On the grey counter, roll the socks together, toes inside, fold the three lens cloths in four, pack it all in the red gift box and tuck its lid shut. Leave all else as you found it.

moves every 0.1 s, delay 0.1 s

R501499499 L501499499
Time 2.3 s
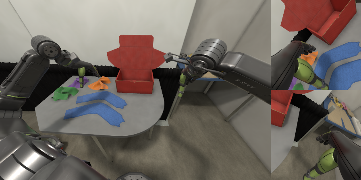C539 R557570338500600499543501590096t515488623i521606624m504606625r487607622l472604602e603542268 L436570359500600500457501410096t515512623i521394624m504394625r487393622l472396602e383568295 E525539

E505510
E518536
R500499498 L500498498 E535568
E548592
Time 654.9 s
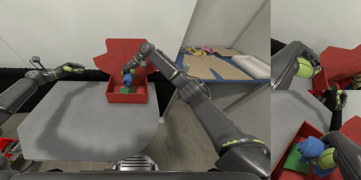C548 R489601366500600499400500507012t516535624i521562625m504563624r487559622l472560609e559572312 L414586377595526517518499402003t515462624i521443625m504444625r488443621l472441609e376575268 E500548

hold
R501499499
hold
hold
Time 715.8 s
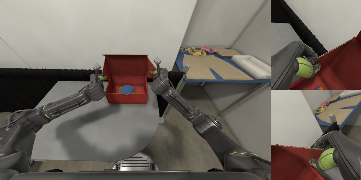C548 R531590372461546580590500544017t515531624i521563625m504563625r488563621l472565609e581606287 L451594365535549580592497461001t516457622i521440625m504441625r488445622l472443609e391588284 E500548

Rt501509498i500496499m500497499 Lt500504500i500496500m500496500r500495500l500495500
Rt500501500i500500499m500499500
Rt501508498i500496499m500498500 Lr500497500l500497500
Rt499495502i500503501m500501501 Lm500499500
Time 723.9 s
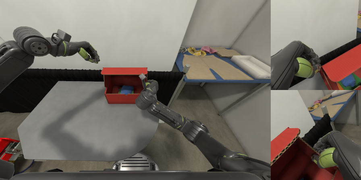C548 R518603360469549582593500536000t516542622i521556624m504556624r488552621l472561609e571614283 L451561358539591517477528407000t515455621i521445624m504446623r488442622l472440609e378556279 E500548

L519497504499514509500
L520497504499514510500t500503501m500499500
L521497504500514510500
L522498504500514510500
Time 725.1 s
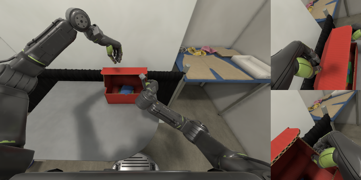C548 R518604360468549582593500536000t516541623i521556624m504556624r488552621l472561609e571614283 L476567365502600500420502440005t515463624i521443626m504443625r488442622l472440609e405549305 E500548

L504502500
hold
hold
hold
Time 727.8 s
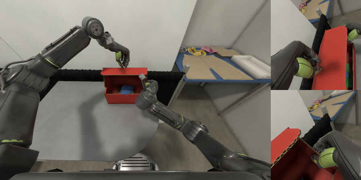C548 R518604360469549582593500536000t516541623i521556624m504556624r488552621l472561609e571614283 L483572364500600500418500443005t515463624i521443626m504443625r488442622l472440609e409551307 E500548

hold
R501499499
Rt500507497i500495498m500499500 L500500498
Rt500501500i500499500m500500501 L499503497500499500500
R501499496t500498500i500502500m500502500r500502500l500502500 L499504497
R502496493t500496500i500505500m500505500r500505500l500505500 Lt500501500
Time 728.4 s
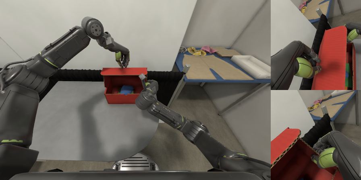C548 R518604359469549581593500536001t516540623i521556624m504556625r488552621l472561609e571614283 L483572364500600500418500442005t515463624i521443626m504443625r488442622l472440609e408552306 E500548

R503493491t500500499i500501500m500502500r500502500l500502500
R503492489t500498500i500503500m500503500r500503500l500503500 Lt500502500
R503493489t500490500i500508500m500509500r500509500l500507500
R503493489t499487501i500508501l500507500
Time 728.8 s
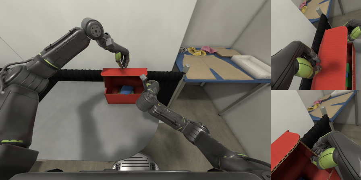C548 R519602356468549581593500536008t516537623i521559624m504559625r488555621l472565609e571614282 L483573364500600500419500442004t515463624i521443626m504443625r488442622l472440609e408552306 E500548

R502494489t499487501i500507501m500508501r500513501 Lt499502501
R501495491t500494501 Lt499502501
R501496494i500502500e497503497 Lt499502501
Rt500501500m500501500
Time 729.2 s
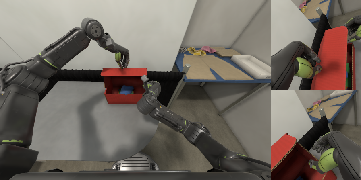C548 R519600352468549581593500536030t515524624i521568625m504568625r488568622l472571609e572615281 L483573364500600500419500442005t515463624i521443626m504443625r488442622l472440609e408552306 E500548

hold
R500499500 Lt499503501
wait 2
Lt498503500
R499499499
hold
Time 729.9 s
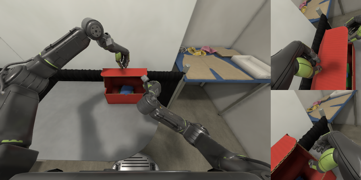C548 R519599352468549581593500536030t515524624i521569625m504569625r488570622l472571609e571615281 L483573364500600500419500442006t516464625i521443626m504443625r488442622l472440609e408552306 E500548

L500501499
Lt498502501
hold
R501498499
R505494498500497498500
R509489497500493496500t500501500m500499500r499499500
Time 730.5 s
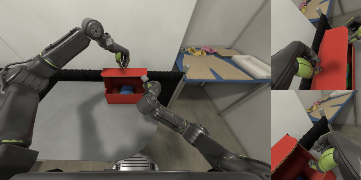C548 R519599352468549581593500536030t515524624i521569625m504569625r488570622l472571609e571615281 L483573364500600500419500442006t515464625i521443626m504443625r488442622l472440609e408552306 E500548

R514484497499489495500 Lt499501500
R516481498499487493500
R514480498499486492500t500504500i500498500m500499500
R511480499500485492500t500500501i500499500e531482502
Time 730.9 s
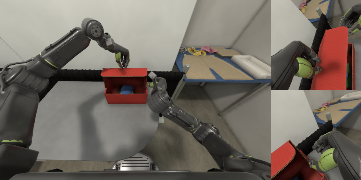C548 R525592351460553575585492551029t515525624i521569625m504568625r487569622l472571609e580612281 L483573364500600500419500442006t515464625i521443626m504443625r488442622l472440609e408552306 E500548

R509481500501485491500t500499500e530480502
R507483501501486491500i500501500m500501500e526481501
R505483502502486491500e524482500
R504483502503486491500e524481498
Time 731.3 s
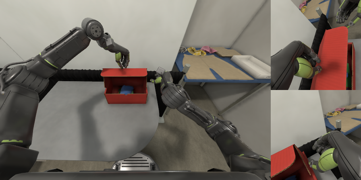C548 R528585351452559565571482569028t515525624i521568625m504568625r487569622l472571609e592604281 L483573364500600500419500442006t515464625i521443626m504443625r488442622l472440609e408552306 E500548

R504484502503487491500
R503484503503487491500r500501500 Lt499500500
R502485503503486491500
R502484502503486491500
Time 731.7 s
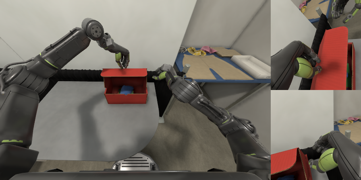C548 R529579352448563557552470580029t515525624i521569625m504569625r487569622l472571609e602596281 L483573364500600500419500442006t515465625i521443626m504443625r488442622l472440609e408552306 E500548

R501484501504487490500
R498484500504488489500
R493482500503488489500 Lt499499500
R489481499503488488500
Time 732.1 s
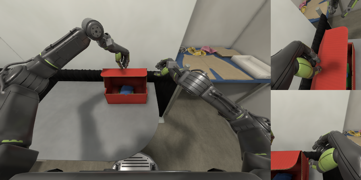C548 R529573352448569550530460586029t515525624i521569625m504569625r487570622l472571609e608588280 L483573364500600500419500442006t515465625i521443626m504443625r488442622l472440609e407552307 E500548

R485481498504489488500
R481482498504489488500
R479485498504489488500 Lt500499499
R477488497504489488500e489483518
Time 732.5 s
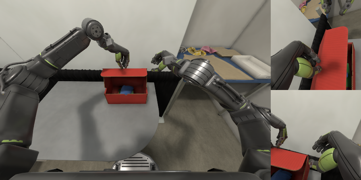C548 R521565352453576545504451587029t515525624i521569625m504569625r487570622l472571609e606579289 L483573364500600500419500442006t515464625i521443626m504443625r488442622l472440609e408552306 E500548

R476492497504490489500
R474496495505491489500
R471499493505491489500
R467500492505490489500
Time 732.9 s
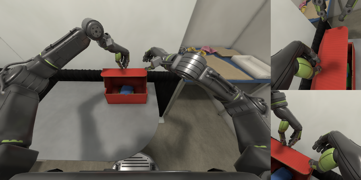C548 R510563350461581544483447583029t515525624i521569625m504569625r487570622l472571609e600575296 L483573364500600500419500442006t515464624i521443626m504443625r488442622l472440609e408552306 E500548

R465501491505491489500
R464502490505493490500
R467504490504494492500 Lt500499500
R469507491504495494500
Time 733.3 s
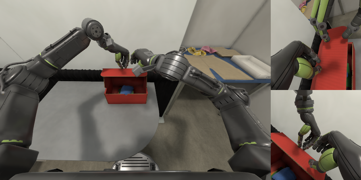C548 R497564347467583545467445577029t515525624i521569625m504569625r487570622l472571609e591573302 L483573364500600500419500442006t515464624i521443626m504443625r488442622l472440609e408552306 E500548

R472511491504497495500e478501510
R473515491503497496500
R480514493502498497500
R487512494
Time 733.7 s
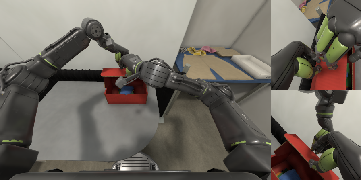C548 R485570344471583548459444572029t515525624i521569625m504569625r487570622l472571609e579574307 L483573364500600500419500442005t515463624i521443626m504443625r488442622l472440609e408552306 E500548

R494506496501500499500 Lt499500501
hold
hold
hold
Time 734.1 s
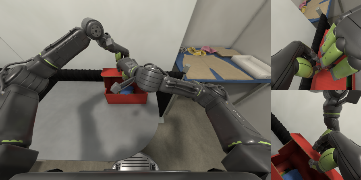C548 R483572343472583548458444572029t515525624i521569625m504569625r487570622l472571609e578575308 L483573364500600500419500442005t515463625i521443626m504443625r488442622l472440609e408552306 E500548

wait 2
R500502500
R500505500 L501502499
R501509499500500501500 L501503500t499501499
R501511498
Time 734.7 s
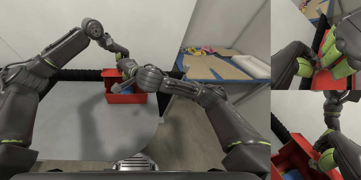C548 R483573343472583548458444572029t515525624i521569625m504569625r487570622l472571609e578576307 L483573364500600500419500442005t515463625i521443626m504443625r488442622l472440609e408552306 E500548

R500512497502501501500 L500503500
R499511496503503502500 L500503500
R499511495504504502500 L500503500
R499512494504504502500 L500503500t498499500
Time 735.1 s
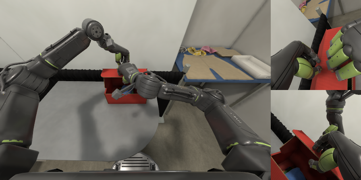C548 R483578343471581551461442571029t515525624i521569625m504569625r487570622l472571609e578581305 L483574364500600500418500442006t515465624i521443626m504443625r488442622l472440609e408552306 E500548

R499513495504503502500 L500503500
R499513497504503502500 L501502500t499499500
R500512498504503502500e499511494 L501501500
R499513498503503502500e500510495 L500501501
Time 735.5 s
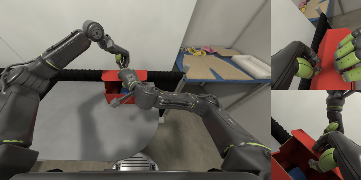C548 R482584341472577557466436569029t515525624i521569625m504569625r487570622l472571609e577587303 L483575364500600500419500442006t514464624i521443626m504443625r488442622l472440609e408553306 E500548

R499513500503503502500 L500501501
R499513501504503502500 L501502500t501500500
R500513502504502502500 L501502500
R500512504504502502500 L501503501
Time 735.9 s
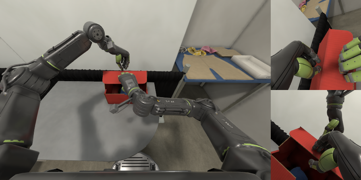C548 R482590341472572564472431566029t515525624i521569625m504569625r487570622l472571609e576593300 L483576365500600500419500442005t514464624i521443626m504443625r488442622l472440609e408554306 E500548

R500513506505503502500 L500505502
R499513505505503502500 L500507502
R500513505505503502500r501499500 L501508501
R500513504504503502500 L501509501
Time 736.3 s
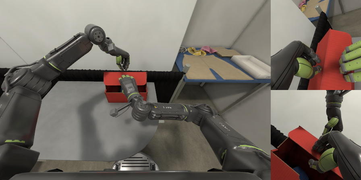C548 R482594344472567569476426562029t515525624i521569625m504569625r487570622l472571609e576597297 L483579366500600500419500442005t515463624i521443626m504443625r488442622l472440609e408555307 E500548

R500511503503503501500 L501509502
R499510502503503501500r500499499 L500510502
R500508502e498503498 L500509502
R500506501501501501500e499500500 L500506501
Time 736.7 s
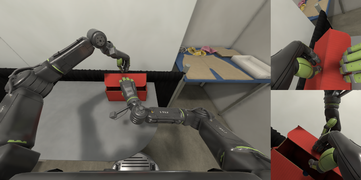C548 R481599345474562574480422559029t515525624i521569625m504569625r488570622l472571609e574601295 L483583367500600500418500442005t515463624i521443626m504443625r488442622l472440609e408557307 E500548

Re499500500 L501502500
Rr500501501
R501500500m500501500
hold
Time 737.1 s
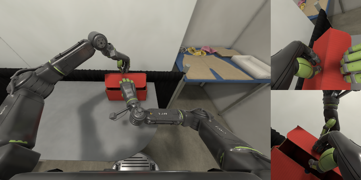C548 R481600345474561575481421558029t515525624i521569625m504569625r488570622l472571609e574601294 L483585368500600500418500442005t515463624i521443626m504443625r488442622l472440609e409558307 E500548

Lt501501501
hold
Rr499500500
hold
Rr499500500 L500500501
L500500505
L501502510500501500500t500502500
L501505514t500501500
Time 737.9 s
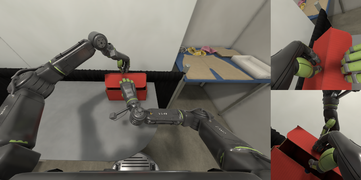C548 R481600345475561575481421558029t515525624i521569625m504569625r487570622l472571609e574601294 L483585369500600500419500442005t515464625i521443626m504443625r488442622l472440609e409558307 E500548

L502509517t500500499
L502512518
L502513517
Rm500500501 L501513517
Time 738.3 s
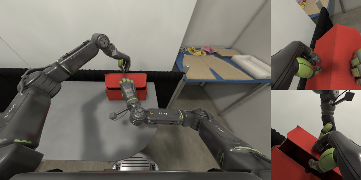C548 R481600345474561575481421558029t515525624i521569625m504570625r487570622l472571609e574601294 L484590377500600500418500443006t516464624i521443626m504443625r488442622l472440609e416560310 E500548

L501512517
Rr500499500 L501511517
Rm500499500 L501511516
L501509512
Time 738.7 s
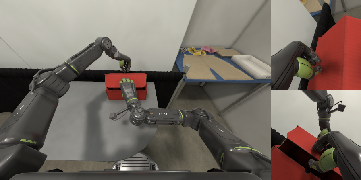C548 R481600345474561575481421558029t515525624i521569625m504570626r487570622l472571609e574601294 L484595384500600500418500443006t516464624i521443626m504443625r488442622l472440609e421561311 E500548

L501505507
Rr500501500 L500501503
hold
hold
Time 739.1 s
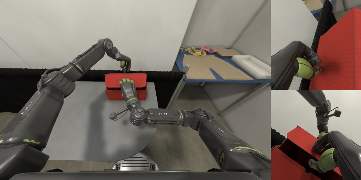C548 R481600345474561575481421558029t515525624i521569625m504570625r487569622l472571609e574601294 L484598388500600500418500443006t516464624i521443626m504443625r488442622l472440609e425562312 E500548

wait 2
L500500499
L500501499
L500502499500499501500
L501502499
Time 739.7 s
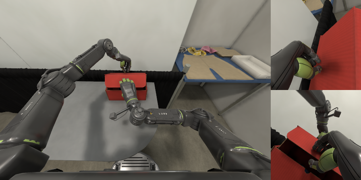C548 R481600345474561575481421558029t515525624i521569625m504570625r487570622l472571609e574601294 L484598388500600500418500443006t516464624i521443626m504443625r488442622l472440609e425562312 E500548

L501501499
L500502498
L500503498t500500501
R500499499 L500499499
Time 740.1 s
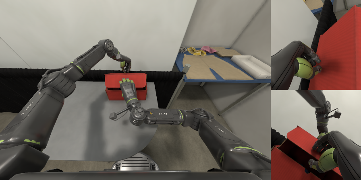C548 R481600345474561575481421558029t515525624i521569625m504568625r487570622l472571609e574601294 L484599388500600500418500442005t515463624i521443626m504443625r488442622l472440609e425562312 E500548

Lt500501501
hold
Rm499502501
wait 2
Rm500502501
